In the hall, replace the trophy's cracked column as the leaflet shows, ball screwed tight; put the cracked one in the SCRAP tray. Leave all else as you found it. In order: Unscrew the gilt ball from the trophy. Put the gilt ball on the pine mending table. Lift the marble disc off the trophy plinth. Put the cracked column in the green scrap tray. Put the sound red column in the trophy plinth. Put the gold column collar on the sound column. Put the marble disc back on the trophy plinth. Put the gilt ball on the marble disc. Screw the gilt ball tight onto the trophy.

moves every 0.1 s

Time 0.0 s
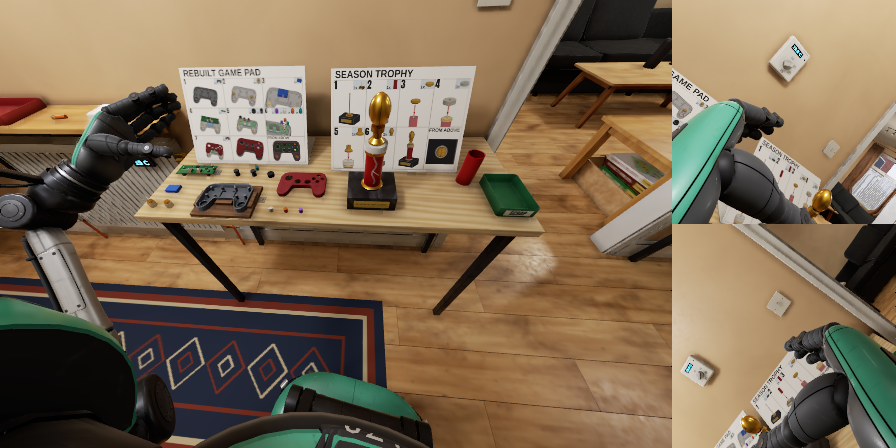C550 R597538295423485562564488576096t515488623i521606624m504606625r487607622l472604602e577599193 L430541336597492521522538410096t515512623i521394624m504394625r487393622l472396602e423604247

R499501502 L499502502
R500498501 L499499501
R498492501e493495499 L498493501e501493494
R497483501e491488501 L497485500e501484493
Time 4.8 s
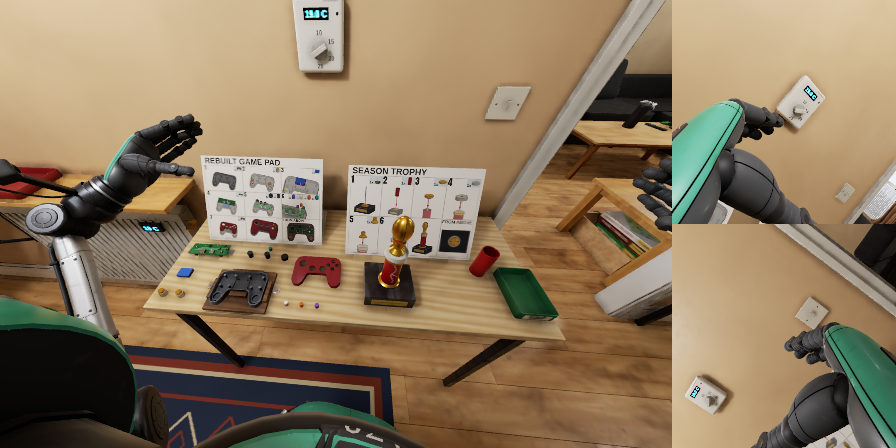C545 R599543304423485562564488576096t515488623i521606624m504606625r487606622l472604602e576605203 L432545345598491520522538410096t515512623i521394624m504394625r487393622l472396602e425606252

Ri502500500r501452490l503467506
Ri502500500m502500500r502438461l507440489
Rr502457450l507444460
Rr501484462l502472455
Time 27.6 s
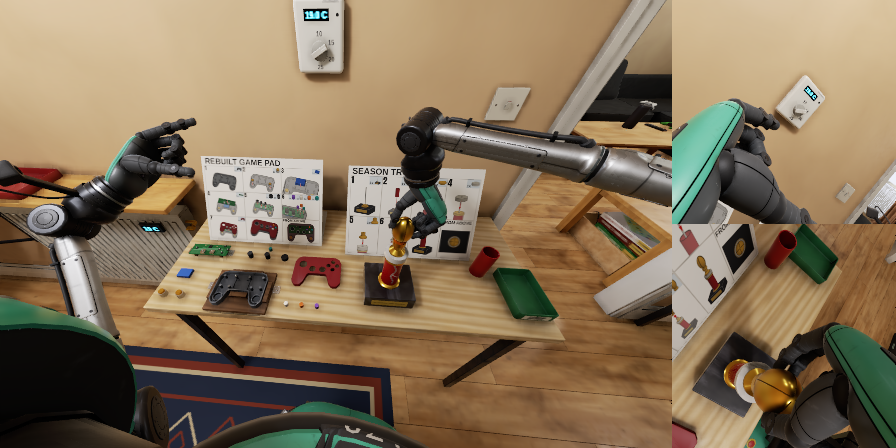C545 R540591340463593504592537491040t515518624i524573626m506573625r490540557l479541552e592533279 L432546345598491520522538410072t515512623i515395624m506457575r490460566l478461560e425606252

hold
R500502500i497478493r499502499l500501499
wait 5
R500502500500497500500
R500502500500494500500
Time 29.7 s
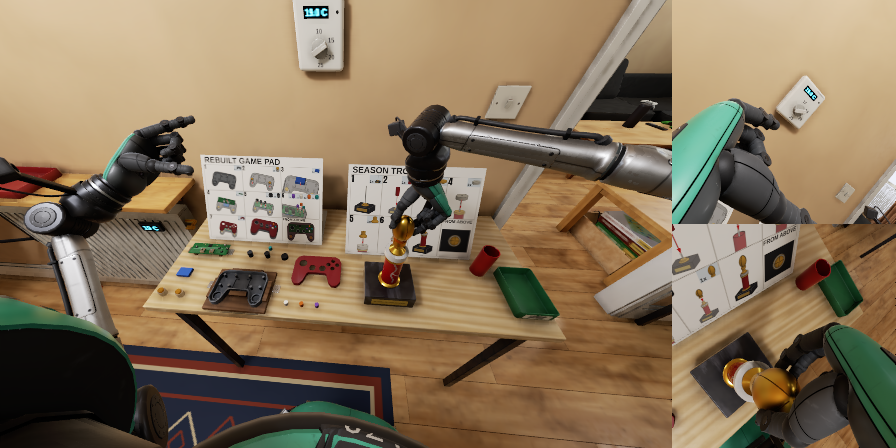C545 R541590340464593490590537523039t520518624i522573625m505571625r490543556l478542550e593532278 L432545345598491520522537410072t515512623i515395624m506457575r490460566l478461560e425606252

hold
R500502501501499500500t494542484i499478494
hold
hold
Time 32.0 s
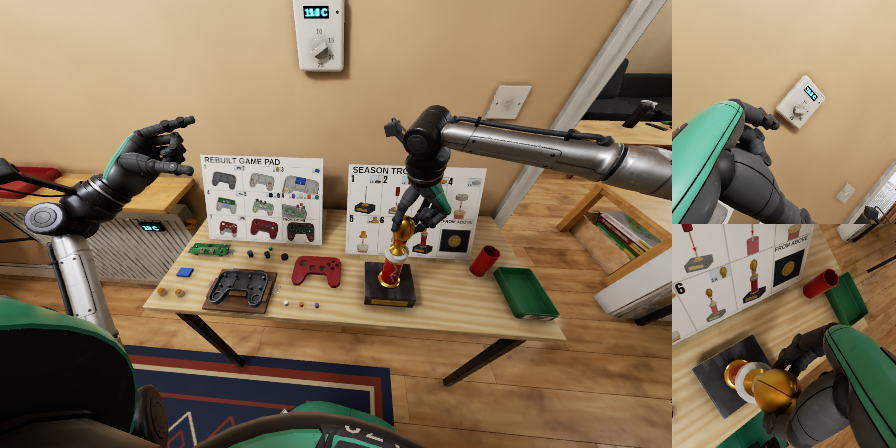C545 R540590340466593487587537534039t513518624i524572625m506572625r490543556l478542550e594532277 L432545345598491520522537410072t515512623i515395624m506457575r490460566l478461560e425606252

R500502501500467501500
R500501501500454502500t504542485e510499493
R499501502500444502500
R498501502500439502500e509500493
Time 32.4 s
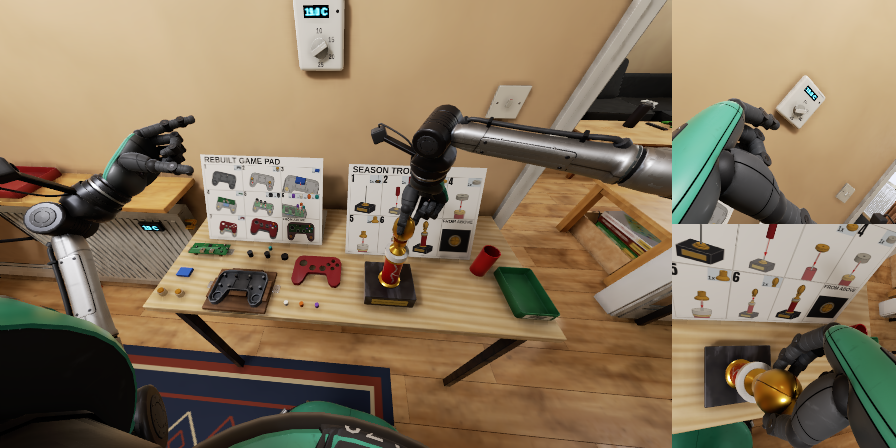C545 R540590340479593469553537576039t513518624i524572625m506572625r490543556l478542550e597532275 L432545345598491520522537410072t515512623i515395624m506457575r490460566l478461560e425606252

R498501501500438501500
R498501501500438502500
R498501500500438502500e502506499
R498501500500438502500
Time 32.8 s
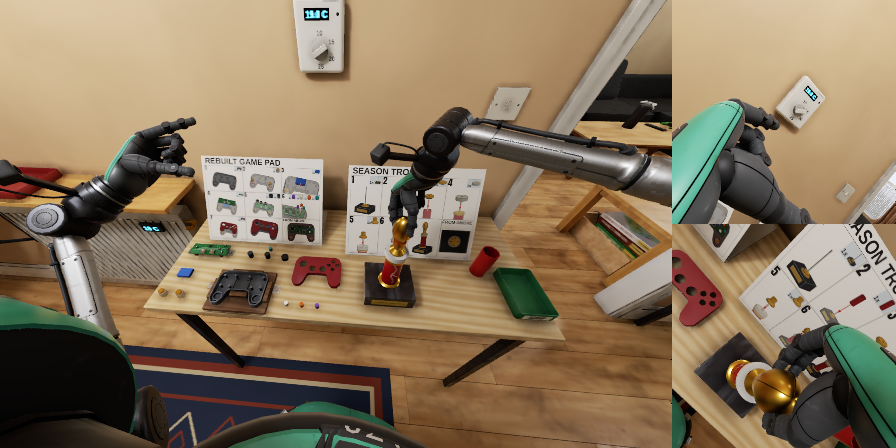C545 R540591341509593464477538590039t513518624i524572625m506572625r490543556l478542550e598534275 L432545345598491520522538410072t515512623i515395624m506457575r490460566l478461560e425606252

R498501499500438501500
R499500499500438501500t504542484
R499500499500438502500e491505506
R500500499500438502500
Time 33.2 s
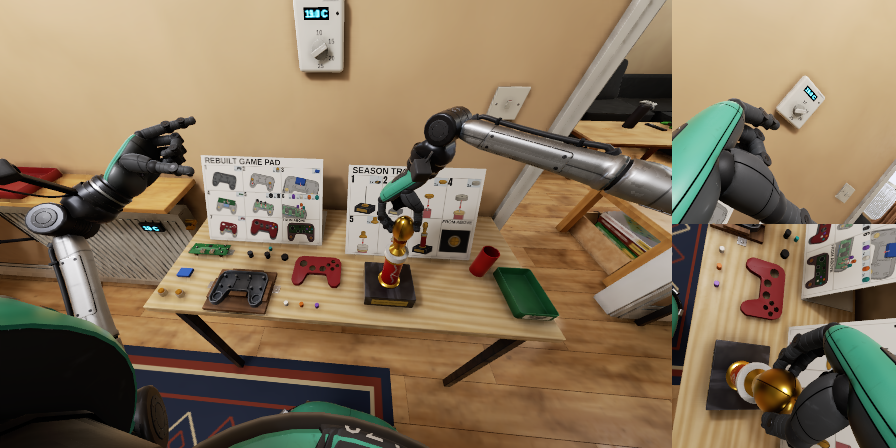C545 R539591340534593483417538542040t515518624i524573625m506572625r490543556l478542550e596538277 L432545345598491520522538410072t515512623i515395624m506457575r490460566l478461560e425606252

R500500498500438501500
R501501498501438501500e486503509
R501501498501438501500t503541485i497477493m500480493
R502501498500438501500
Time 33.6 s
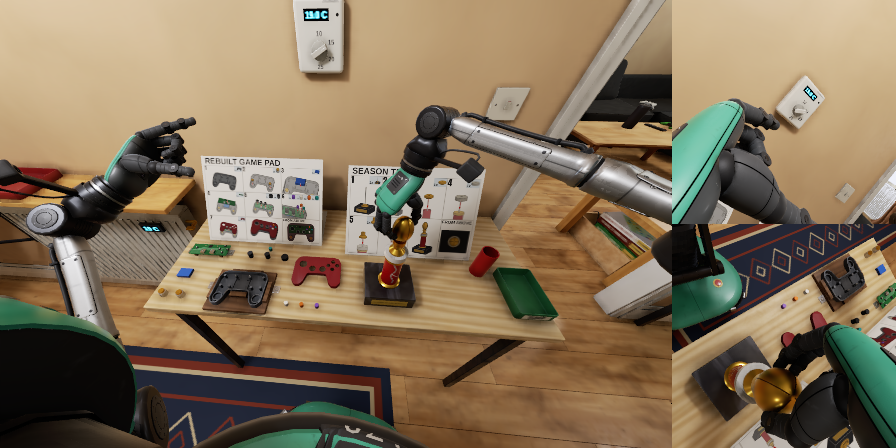C544 R539591340535593515414538465039t515519624i524573626m506573625r490543556l478542550e591540280 L432545345598491520522538410072t515512623i515395624m506457575r490460566l478461560e425606253

R502501499500438500500e487498507
R503501499500438501500
R503501500501438501500e492493505
R504501500501438501500
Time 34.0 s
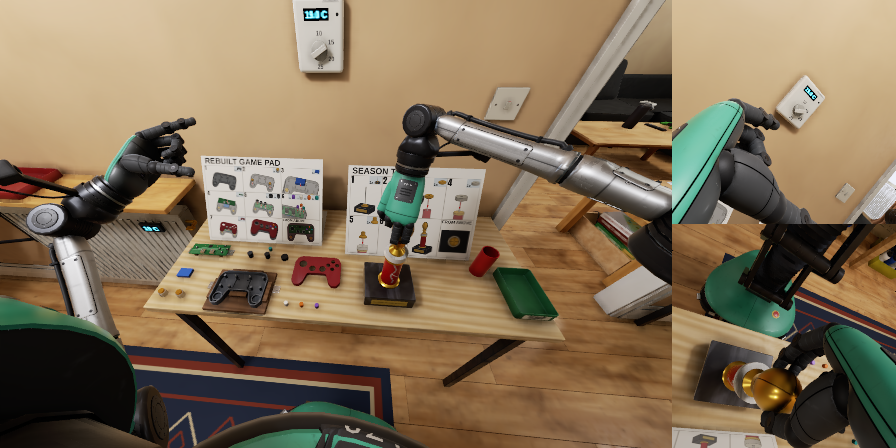C544 R539591339515593534461537416039t515519624i524573626m506573625r490543556l478542550e587539282 L432545345598491520522538410072t515512623i515395624m506457575r490460566l478461560e425606253

R504501501501438500500
R504501502500438500500e498492501
R503501502500447500500e500491500
R501501502500469500500
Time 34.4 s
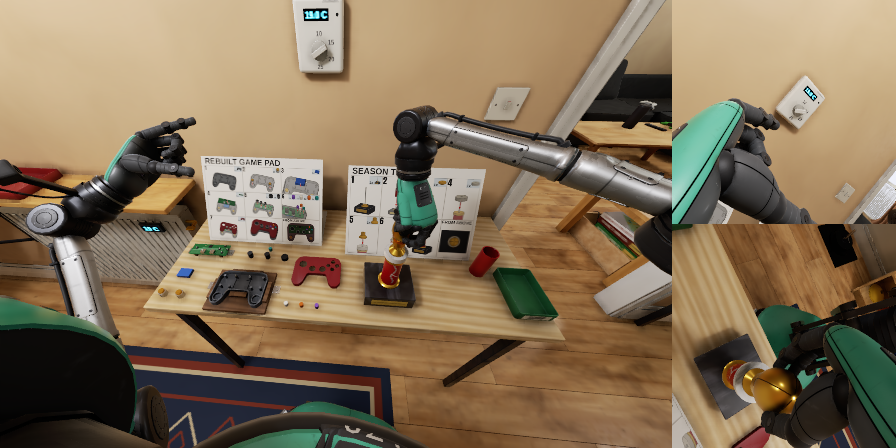C544 R540591339482593532543537418039t515519624i524573626m506573625r490543556l478542550e587537282 L432545345598492520522538410072t515512623i515395624m506457575r490460566l478461560e425606252

hold
R499501501501498500500
hold
hold
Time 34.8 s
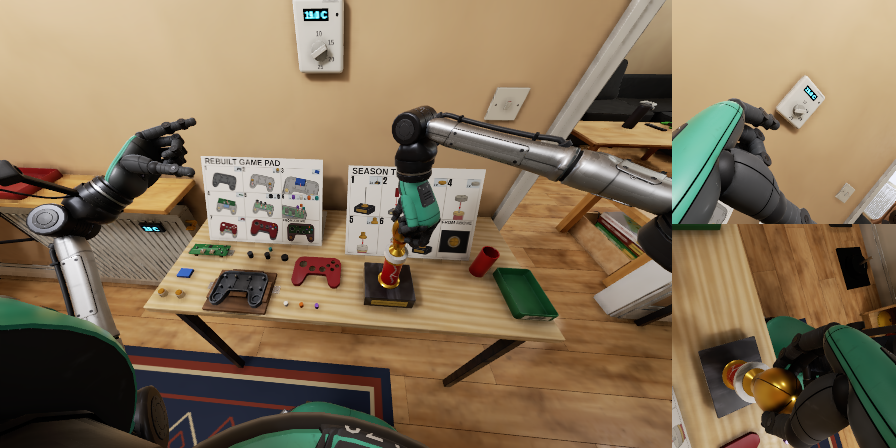C545 R540591339479593531551537423039t515519624i524573626m506573625r490543556l478542550e587537282 L432545345598491520522538410072t515512623i515395624m506457575r490460566l478461560e425606252

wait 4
R499501501500501500500t502530492i497483496m500485496
R499501501500502500500t500509499i499495499m500495499
R499501501501503500500t500499500i500501500m500501500
R498502500501508500500t500499500i500501500
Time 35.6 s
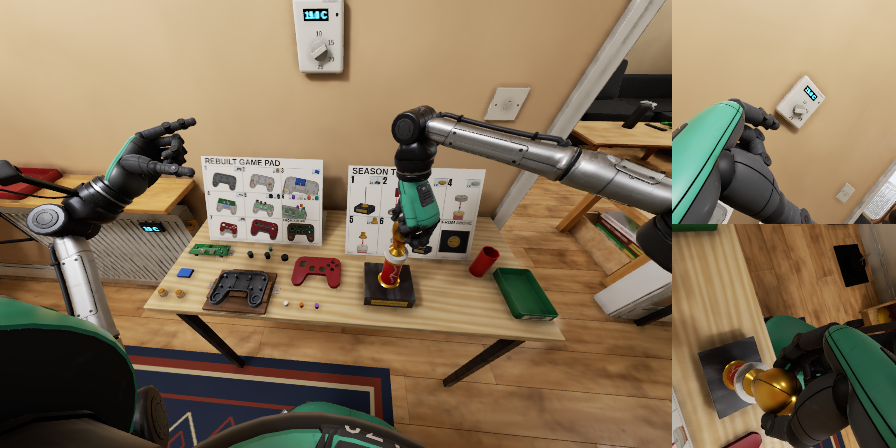C544 R540591339481593532549537421043t514517624i524575626m506575626r490543556l478542550e587537282 L432545345598492520522538410072t515512623i515395624m506457575r490460566l478461560e425606252

R497501500500527500500t501499500i500502500m500501500
R496501501500548500500t501498500i500502500m500502500
R495501501500560500500t501494500i500505500m500506500r500499502l500499501e499503501
R495501501500563499500t500495500i499507500m500507499l500499503e501501500
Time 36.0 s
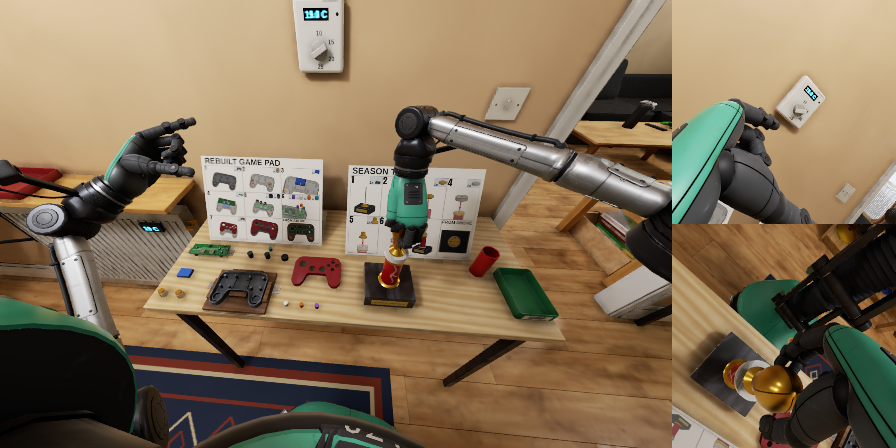C545 R539591340504593537490538408052t515513624i524579626m506579626r490542557l478541551e586538282 L432545345598492520522537410072t515512623i515395624m506457575r490460566l478461560e425606252

R496500502499563499500t500497500i499506499m500505499r500498506l501498506e504501498
R497500503499563500500t500501500i499501500m500501500r500499504l500500504e507502496
R499501503499563500500t500501500i500498500m500498500l500500502
R500501503500563499500r500500502l500500502
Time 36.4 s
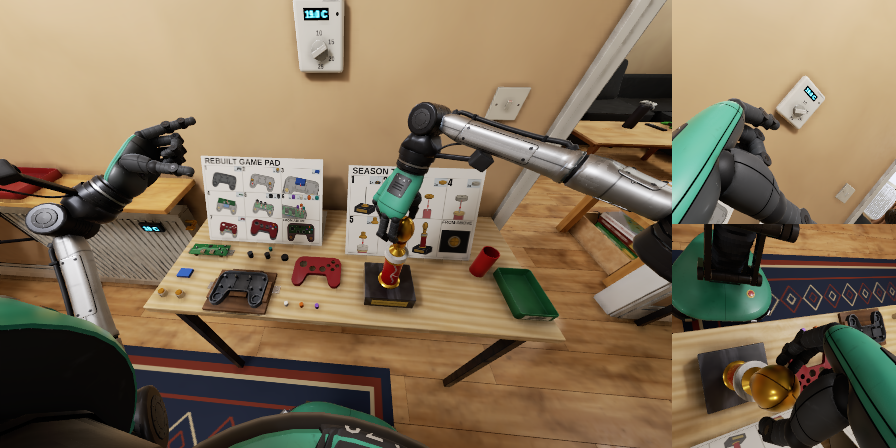C545 R539591340531593520423537449054t515512624i524582626m506581625r490541562l478540556e588539281 L432545345598492520522538410072t515512623i515395624m506457575r490460566l478461560e425606252

R500501503500563499500e514497493
R500500504500563499500r500500502
R501501504500563499500r500500502l500500502
R502501503500563499500r500500502e514492490
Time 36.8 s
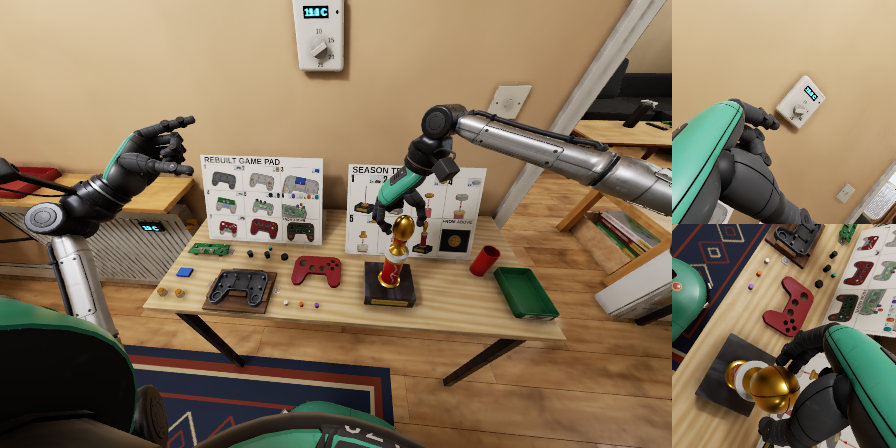C545 R540590341537592493409538517054t515512624i524581626m506581625r490541564l478540558e594538278 L432545345598491520522537410072t515512623i515395624m506457575r490460566l478461560e425606252

R503501502500563500500r500500502l501500501
R504501502500563500500
R504503501499563499500l501499501e508490494
R504501501499563499500e504488497
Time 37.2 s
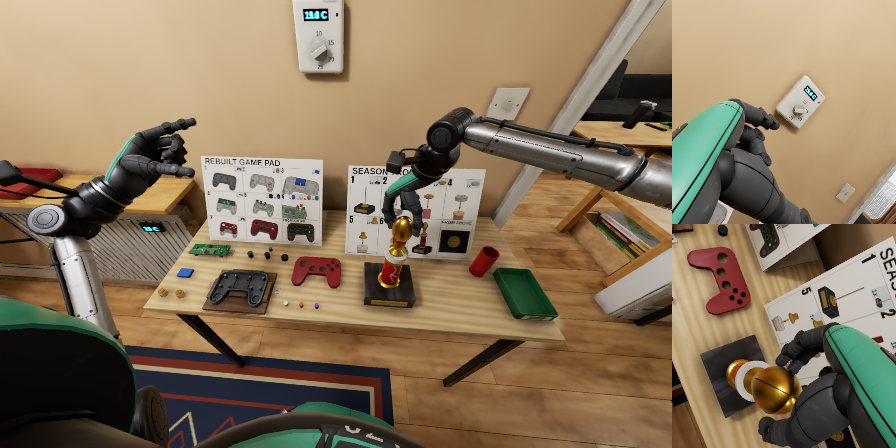C545 R540591341514593465464538585054t515512624i524581626m506581625r490541566l479539559e598535275 L432545345598492520522538410072t515512623i515395624m506457575r490460566l478461560e425606252

R504501500500563499500e502488498
R504501499500563499500
R504502498499564498500
R503501497499564499500
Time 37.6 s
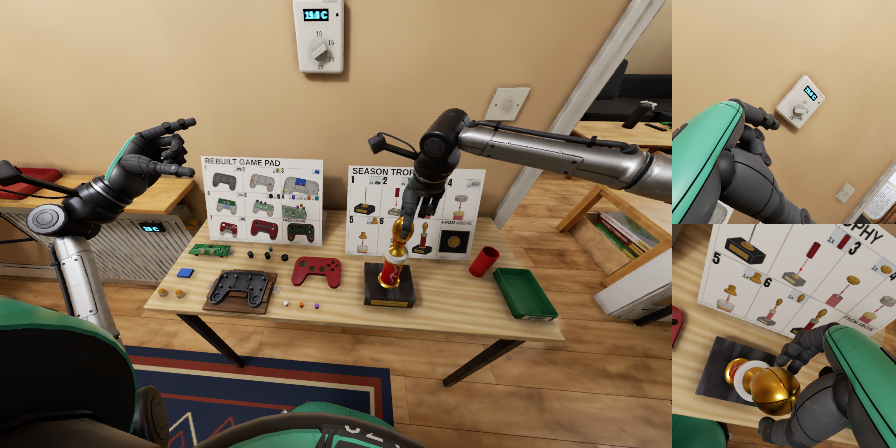C545 R541591340486593465534538586054t515512624i524581626m506581625r490541566l479539560e598533275 L432546345598491520522538410072t515512623i515395624m506457575r490460566l478461560e425606252

R502501497499563499500e490494507
R501501496499563499500
R500501496499563498500
R499501495499563499500
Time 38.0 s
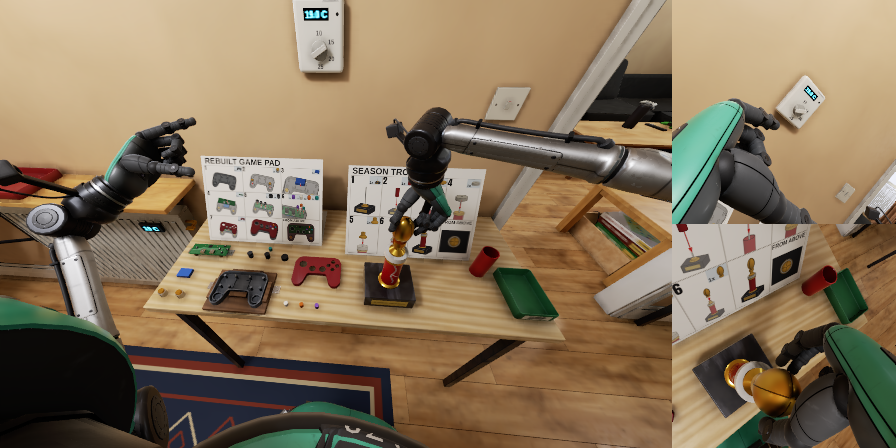C545 R541591340463593493591537519054t515512624i524581626m506581625r490541566l479539560e594532277 L432545345598491520522537410072t515512623i515395624m506457575r490460566l478461560e425606252

R499501496499563499500e485502510
R498501496499559499500e487501508
R498501498499538499500
R499501499499516500500
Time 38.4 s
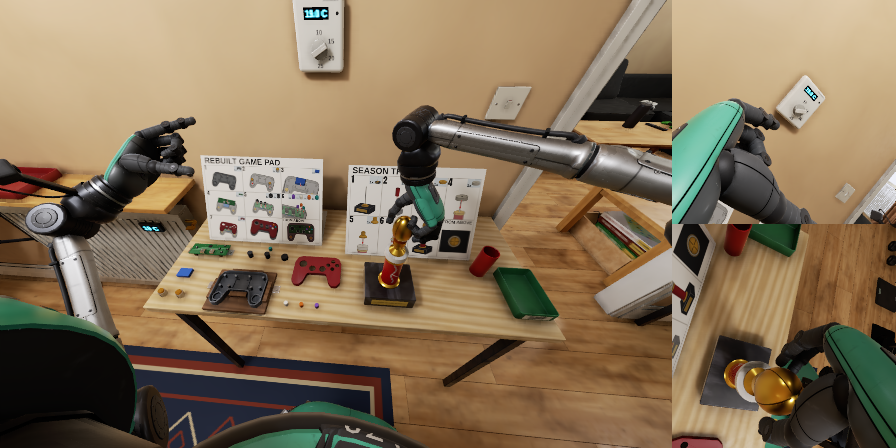C545 R540591339467593517583537459054t515512624i524581626m506581625r490541566l479539560e590533280 L432545345598491520522537410072t515512623i515395624m506457575r490460566l478461560e425606252

hold
hold
hold
hold
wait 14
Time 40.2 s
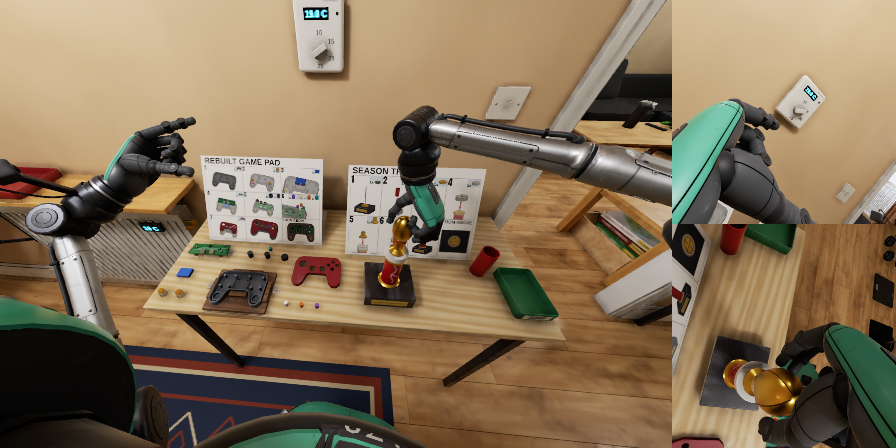C545 R540591339467593517583537458054t515512624i524581626m506581625r490541566l479539560e589533280 L432545345598491520522538410072t515512623i515395624m506457575r490460566l478461560e425606252

R500501499500497500500t500501500i500499500m500499500
R500501500500490500500t500507500i500493500m500493500
R501501502500471501500t500512500i500488500m500488500
R502501503501452501500t500512500i500488500m500488500
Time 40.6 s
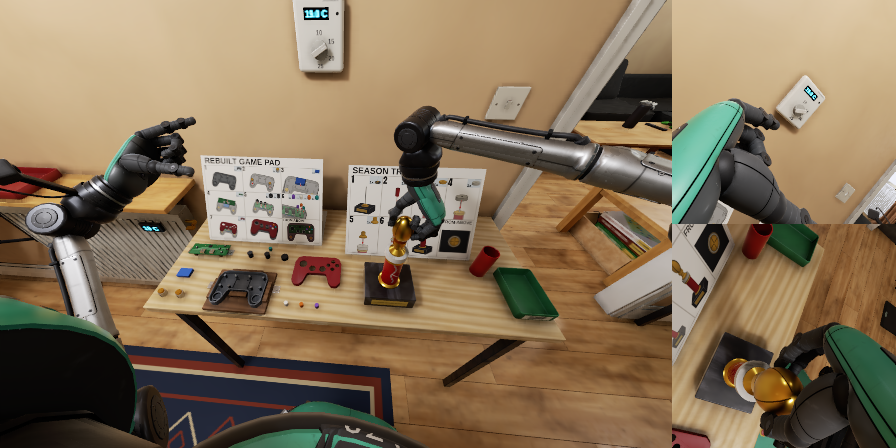C545 R540591339463593507591538481042t515517625i524575626m506574626r490541566l479539560e590533280 L432545345598491520522537410072t515512623i515395624m506457575r490460566l478461560e425606252

R502501504501440501500t500500499i500499500m501500500e512492492
R500501504501437501500t501507499i499499499m500499499r500500499l500500499e513492491
R498500504501437501500t500513498i499497499m500498498r500500497l500500497e512496492
R498501504501437501500t500516498i499494499m500495498l501500497e512501492
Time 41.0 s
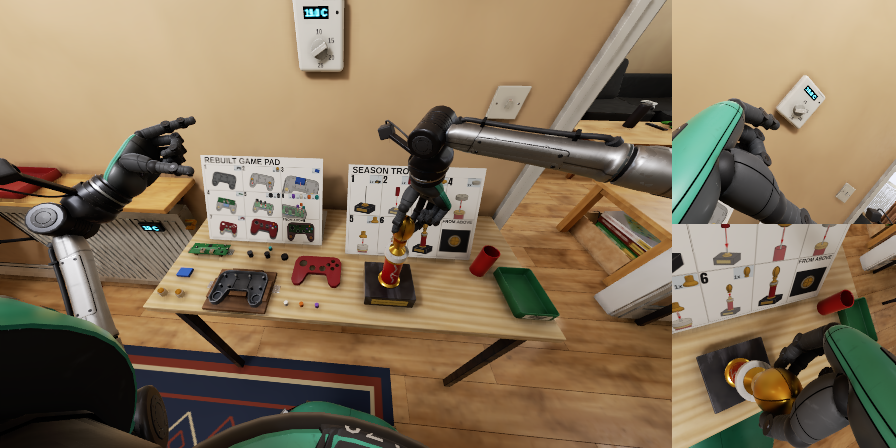C545 R540590340471593477573538557042t516518624i524575626m506574625r490541564l479539558e595531277 L432545345598491520522537410072t515512623i515395624m506457575r490460566l478461560e425606252

R498500504501437501500r500500497e510502493
R497500503501437501500t499515497i499491498m500493498r500500497l501501497e508502494
R497501502501437501500
R496500502501437502500r500500497l500500498e503504498
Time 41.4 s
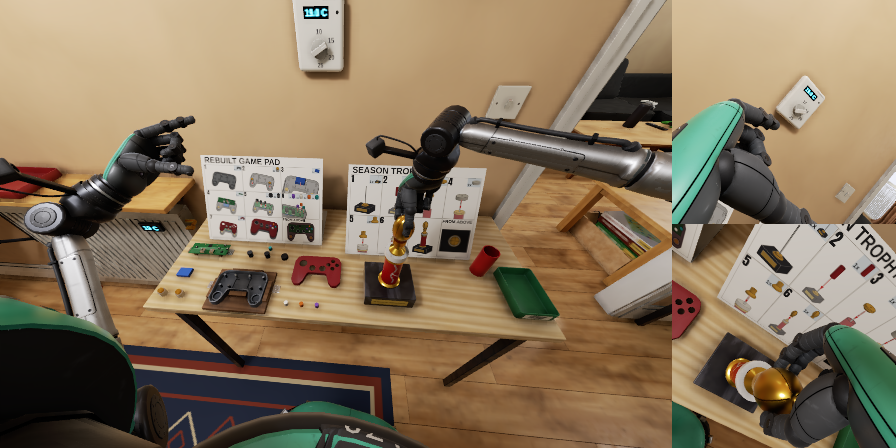C545 R540590340500593462502538593041t516518624i524574625m506574625r490541561l479540555e598533275 L432545345598491520522538410072t515512623i515395624m506457575r490460566l478461560e425606252

R496500501500437502500t499515497r500500497l500500498e500505500
R496500500501437502500e497506503
R496500499501437502500e495507504
R497500498501436502500i500492499r500501498l500501498e492507506
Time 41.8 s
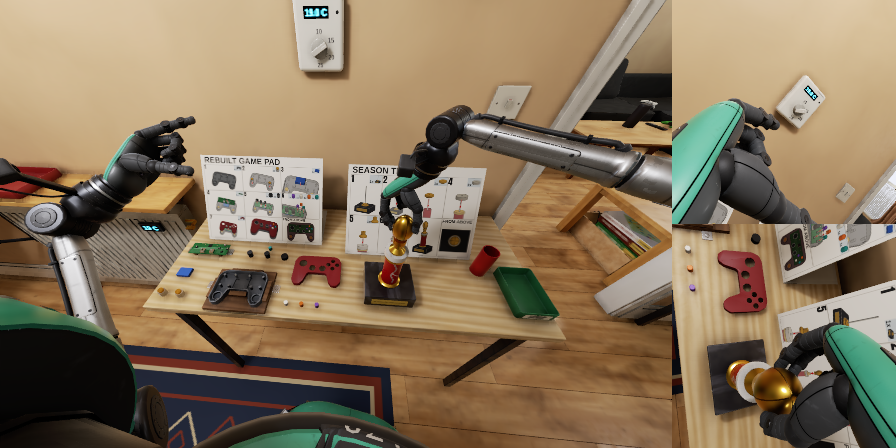C545 R540591340529593475430538561041t516518624i524574625m506574625r490540558l479540553e597535275 L432545345598491520522537410072t515512623i515395624m506457575r490460566l478461560e425606252

R497499498500436502500
R498499497500437502500
R498500496500437502500t498515497r499501499l500501499
R499500496501437501500e486502509
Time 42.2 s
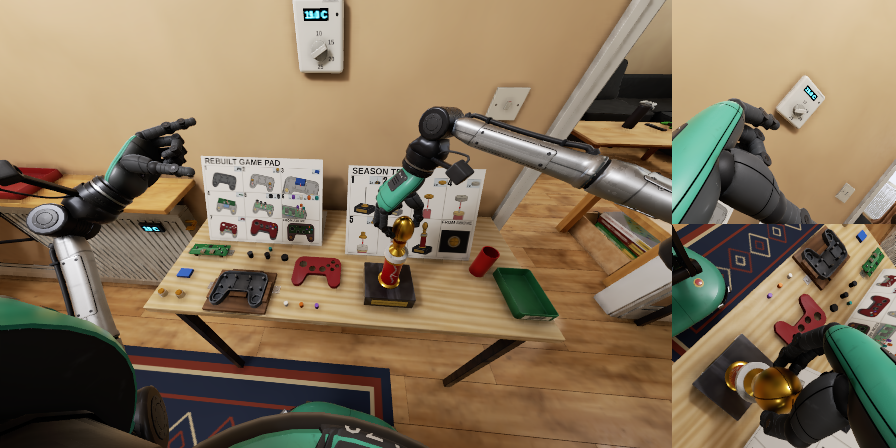C545 R539591340538593502407538495041t516519624i525575626m506574625r490541557l478541551e593539278 L432545345598492520522538410072t515512623i515395624m506457575r490460566l478461560e425606252

R500500496501437501500e487498508
R501500496500437501500e487496508
R502500497500436501500e488498507
R503500498500436501500
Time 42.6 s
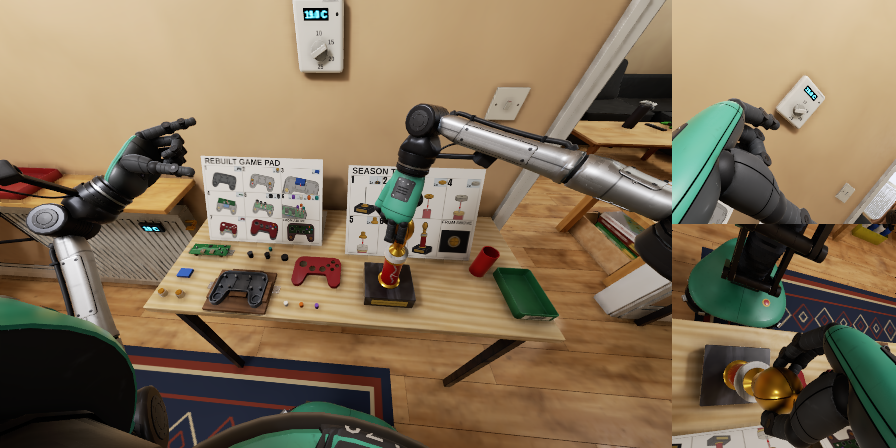C545 R539591340518592533454538420041t515519624i525575626m506575625r490542556l478542551e588539281 L432545345598491520522538410072t515512623i515395624m506457575r490460566l478461560e425606252

R503500498500437500500e493494504
R504500499500437500500
R504500500500437500500
R504500500500441500500e502492499
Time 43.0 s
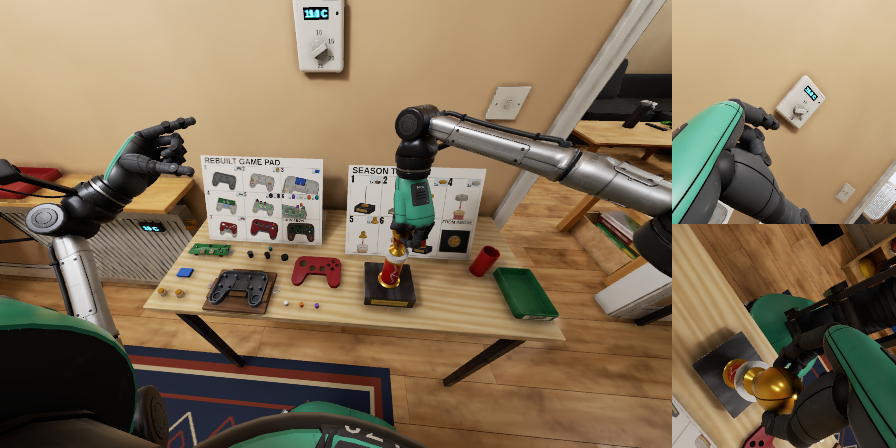C545 R540591339486592536532538413041t514519624i525575626m506575625r490542556l478542551e587538281 L432545345598491520522537410072t515512623i515395624m506457575r490460566l478461560e425606252

R502500500500461499500
hold
hold
R500501499500500500500t501514497i498491498m500492498r500501500
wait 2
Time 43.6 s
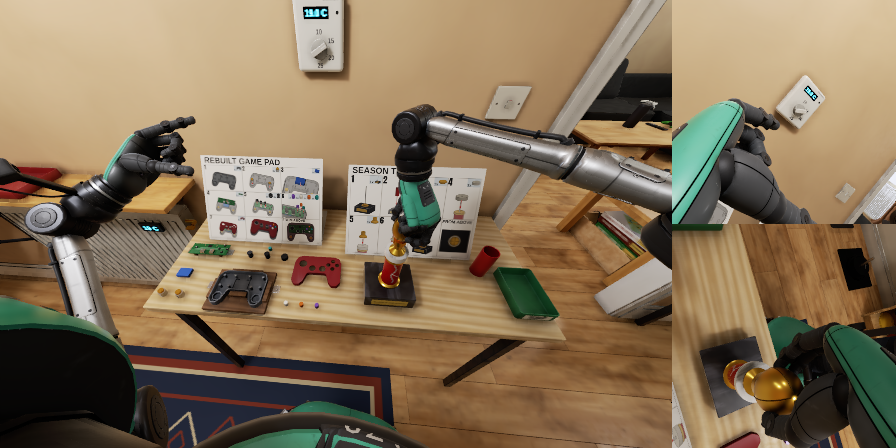C545 R540591339479593531552537423041t514518624i524574625m506574625r490543556l478542551e588536281 L432545345598492520522538410072t515512623i515395624m506457575r490460566l478461560e425606252

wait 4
R500500499500501500500t501508499i500496499m500496499
R500500499500502500500t500501500i500500501m500499500
R499500500500504500500t500499500i500501500m500501500
R499500500500508500500t500499500i500502500m500502500
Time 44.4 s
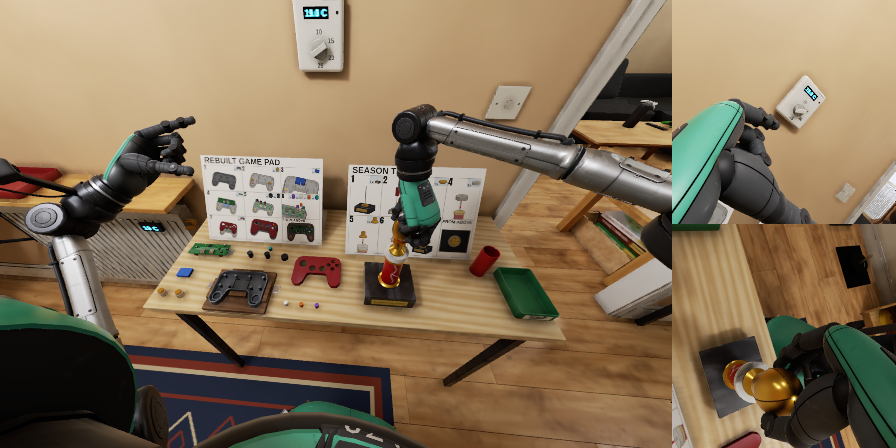C545 R540590339480593532550537422044t514517624i524575626m506575625r490543556l478542551e587536281 L432545345598491520522537410072t515512623i515395624m506457575r490460566l478461560e425606252

R498500499500527500500t500498500m500502500
R496501499500548500500t500497500i499502500m500502500
R495501500499560499500t500496500i499504500m500504500r500499502l500499503e498503501
R496501501499563499500t501498500r500498506e500501500
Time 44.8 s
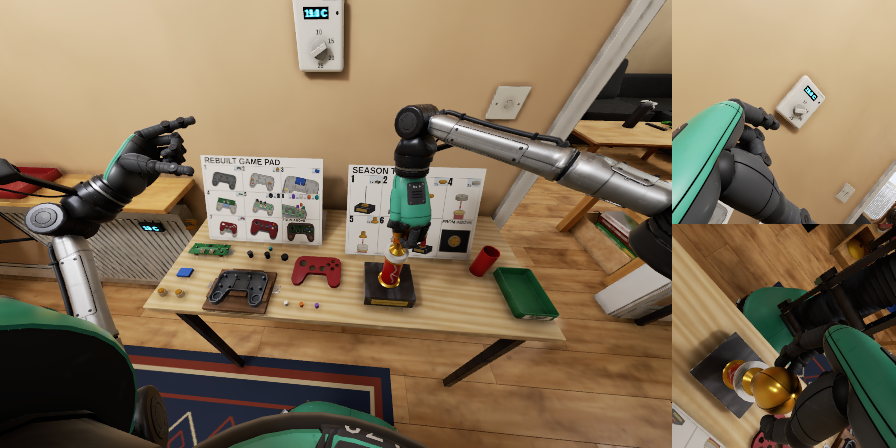C545 R539590339500593537501537407050t514514624i524578626m507578625r490542557l478541551e587538282 L432545345598491520522537410072t515512623i515395624m506457575r490460566l478461560e425606252

R496500502500563499500r500500505l501498506e504501498
R497501503500563500500r500499503l500499504e508501496
R498502503499563500500r500500502l500500503
R499501504499563500500r500500502l500500502
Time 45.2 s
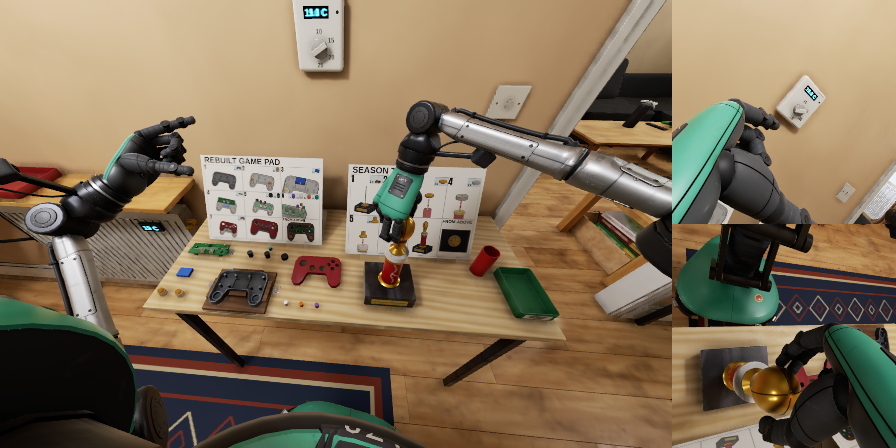C545 R539590340526593527436538433053t515513624i523581626m507581625r490541562l478540557e589539281 L432545345598491520522537410072t515512623i515395624m506457575r490460566l478461560e425606252

R499501504500563499500r500500502
R500501504500563499500r500500502e514494491
R501501504500563499500r500500502l501500501e514491491
R503500503500563499500r500500502e514490491
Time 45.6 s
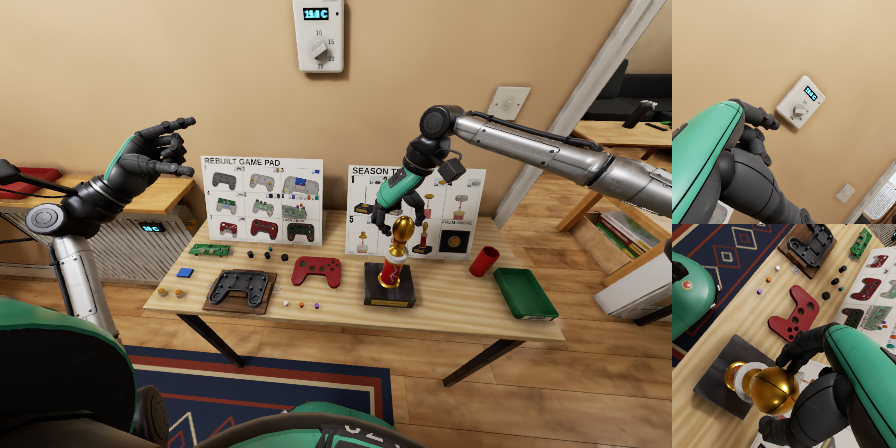C545 R539591340538593497408538507053t515513624i523581626m507581625r490541564l478539558e594538278 L432545345598491520522538410072t515512623i515395624m506457575r490460566l478461560e425606252

R503503502500563499500r500499501
R504501503500563499500r500499501l500500501
R504501502500563499500e507488494
R504501501500563499500
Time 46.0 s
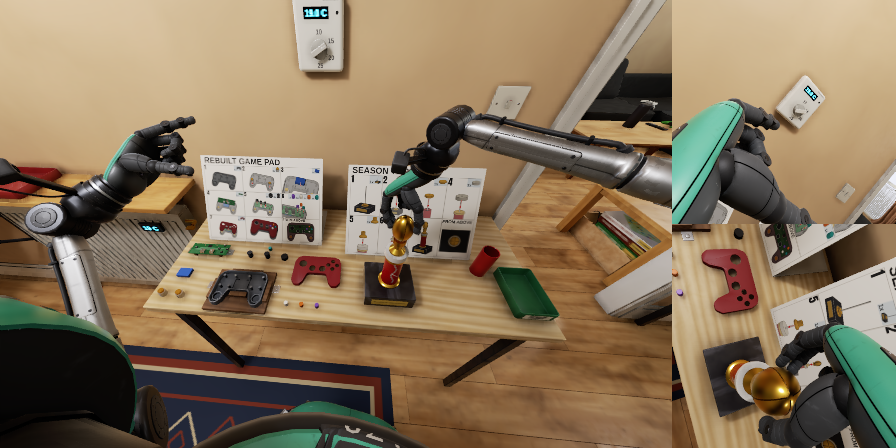C545 R540591340519593467455538581053t515513624i523581626m507581625r490540566l479539560e598535275 L432545345598492520522538410072t515512623i515395624m506457575r490460566l478461560e425606252

R504501500500563499500
R504502499499563499500
R504501498499563499500e496492503
R504501498499563499500e493492505
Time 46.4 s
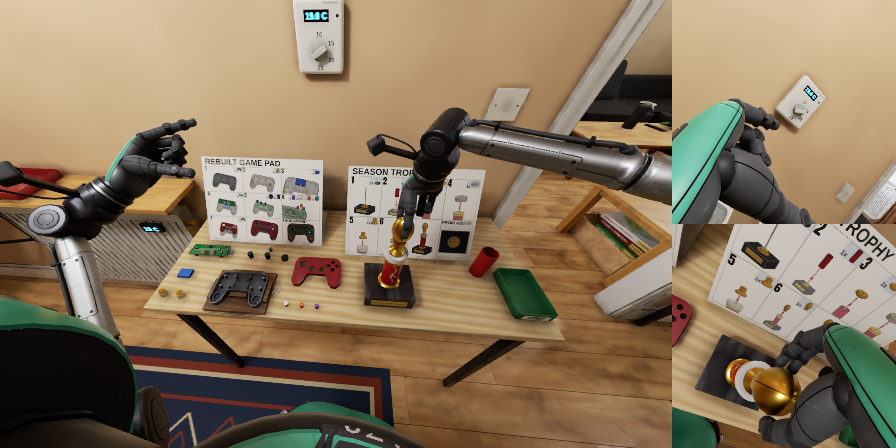C545 R540591340486593465533538587053t515513624i523581626m507581625r490540566l478539560e598533275 L432546345598492520522538410072t515512623i515395624m506457575r490460566l478461560e425606252

R503502497500563499500e492496506
R502500496500563498500
R501501495499563499500e487499509
R500500495499563499500e486499509
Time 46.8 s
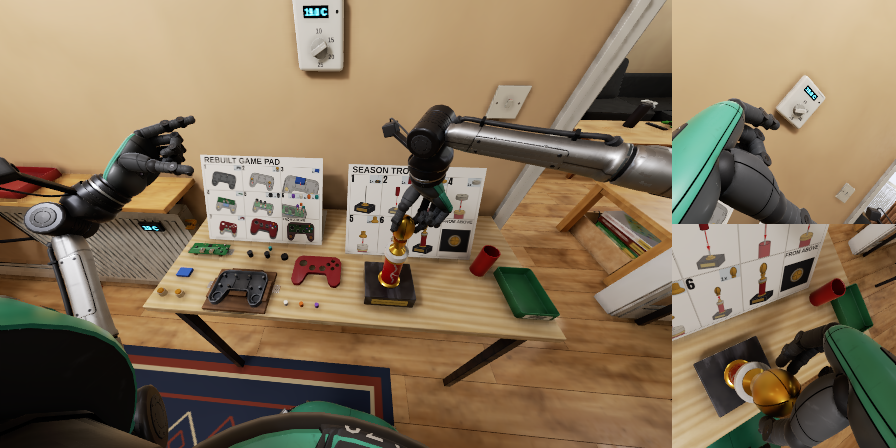C545 R541590340464593489588537530053t515513624i523581626m507581625r490540566l478539560e594531277 L432545345598491520522537410072t515512623i515395624m506457575r490460566l478461560e425606252

R499501495498563499500e487502508
R498502495498559499500e486504509
R498501497499539500500
R499500499500516500500
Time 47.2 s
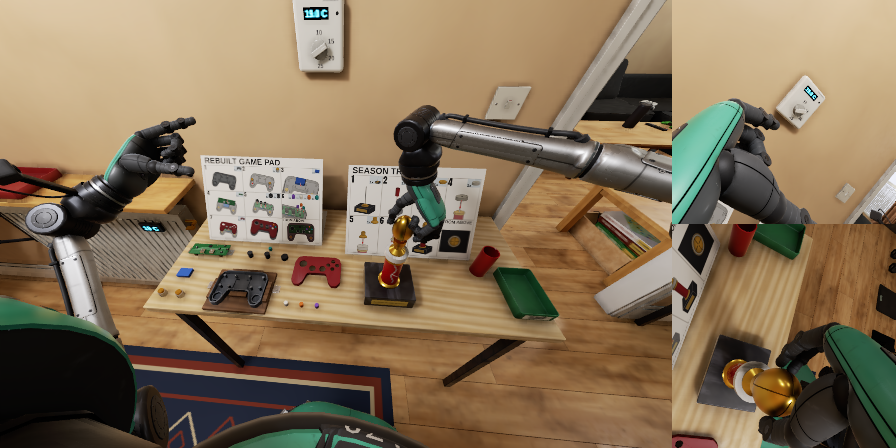C545 R540590339466593516584538461053t515513624i523581626m507581625r490540566l478539560e590533280 L432545345598491520522537410072t515512623i515395624m506457575r490460566l478461560e425606252

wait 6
R500501500
hold
hold
hold
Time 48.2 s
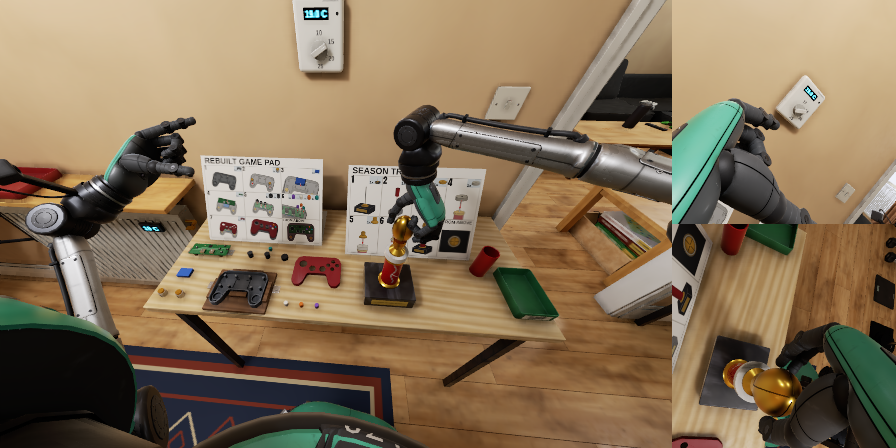C545 R540591339466593517583538459053t515513624i523581626m507581625r490540566l478539560e590533280 L432545345598491520522538410072t515512623i515395624m506457575r490460566l478461560e425606252

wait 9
R500501500500497500500t500504500i500497500m500497500
R500501501500491500500t500509500i500491500m500491500
R500501502500471500500t500512500i500488500m500488500
R501501503500451501500t500499500i500488500m500488500
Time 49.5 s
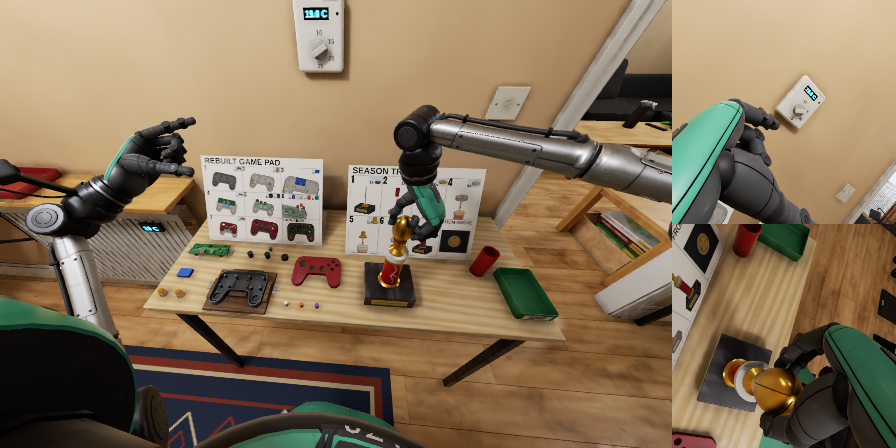C545 R540591339464593510589537474042t515517624i524575626m506574626r490540566l478539560e590533280 L432545345598491520522537410072t515512623i515395624m506457575r490460566l478461560e425606252

R501501504501440501500t500503499i500498499m500499499e511494493
R499501504501437501500t500510498i499498498m500499498r500500497l500500498e513493491
R497501504501437501500t500518497i499497498m500498498l501500497e511494492
R497501503501437501500i499495499m500496498r500500497e512500492
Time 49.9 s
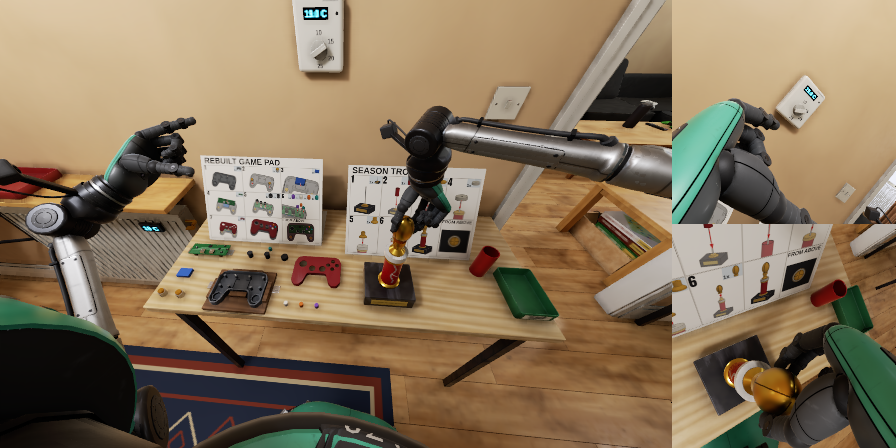C545 R540591340467593483583538541042t516517624i524574625m507574625r490540565l478539559e595531277 L432545345598492520522538410072t515512623i515395624m506457575r490460566l478461560e425606252

R497500503501437502500i500493500m500494499r500500497l501501497
R497501503501437502500t499514498i499491499m500493498r500500497e509505494
R497500502501437502500r500500497l500500498
R496500501501437501500r500500497l500500498e504504497
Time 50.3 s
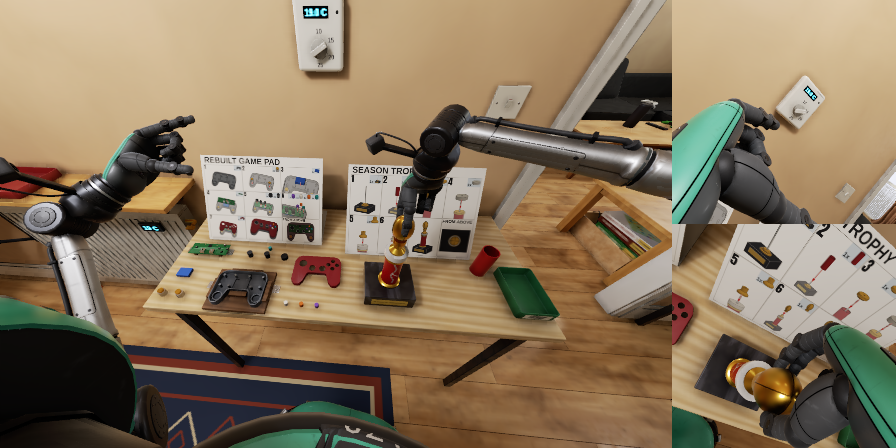C545 R540590340495593463512538592041t516518624i524574626m507574625r490540561l479540555e598533274 L432545345598492520522538410072t515512623i515395624m506457575r490460566l478461560e425606252

R496500500501437501500e500503500
R496500499500437501500r500501497l500501498
R497500498500436502500
R497500498500436502500
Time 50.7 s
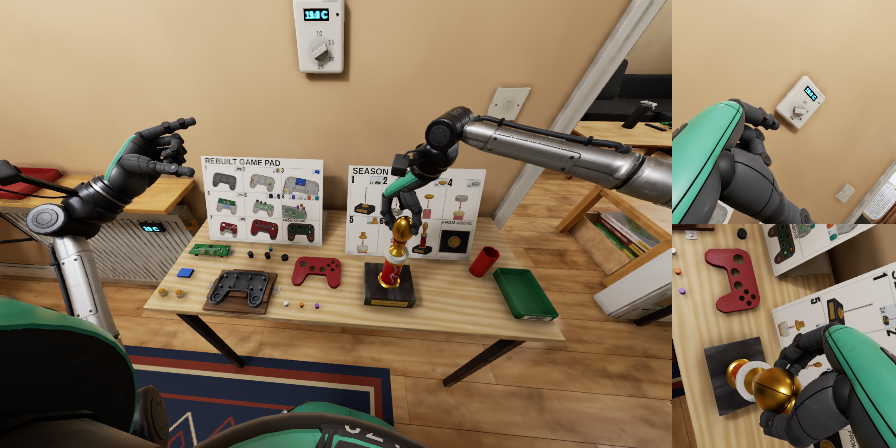C545 R540591340526592472437538567041t516518624i524575626m507574625r490541557l478541552e597536275 L432545345598491520522538410072t515512623i515395624m506457575r490460566l478461560e425606252

R498500497501437502500r500501499l500501498e490506508
R498500497501437502500
R499500497500437501500
R500500497500437501500t498514498r499501499e485501509
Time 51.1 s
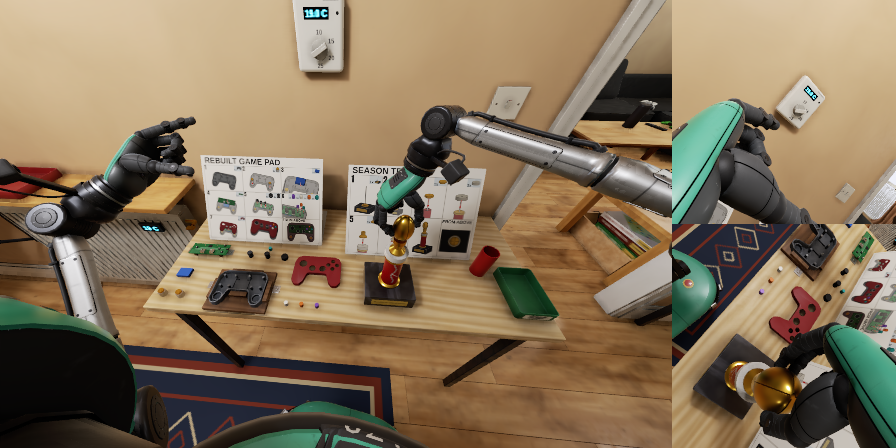C545 R539591340538593499407538505041t516518624i524575626m507574625r490542557l478542551e593539278 L432545345598491520522537410072t515512623i515395624m506457575r490460566l478461560e425606252

R501500497500437501500
R502500497500436501500
R502500497500436501500e489497506
R503500498500437501500
